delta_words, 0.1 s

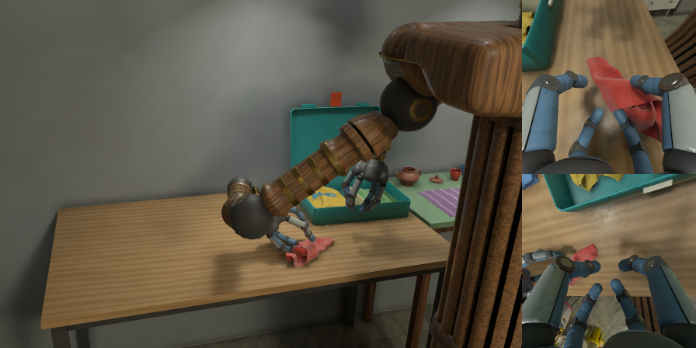R 354 733 1582, -24 97 -7, 71 13 -69, 33, tips 0 -35 179, 38 0 179, 0 17 179, -33 0 179. L 147 839 1525, 70 70 11, 60 -50 -62, 73, tips 0 65 179, 64 0 179, 0 -28 179, -27 0 179. Base. Camera 872, 1 37 93, 100 -3 0

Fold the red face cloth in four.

R close 1t500500500i500500500m500500500r501500500 L right 7 away 2 tipaway 0 close 1t500499500i500500500m500500500r500500500 B500500500
